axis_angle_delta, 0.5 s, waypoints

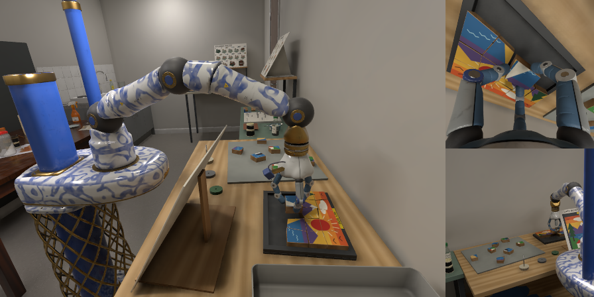R 659 -182 67, 1 1 -100, -4 100 1, 42, tips 0 -28 146, 26 15 146, -26 15 146. Base. Camera 525 -754 448, -9 93 -35, 100 7 -6

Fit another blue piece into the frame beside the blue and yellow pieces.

position: 0.0 0.0 -0.2; rotation: 0.02 0.20 0.98 0.6; gripper: 2.8; thumb: 0.0 0.5 -0.2; index: -0.9 -0.4 -0.3; middle: 0.7 -0.2 -0.2
base: 0.0 0.0 0.0
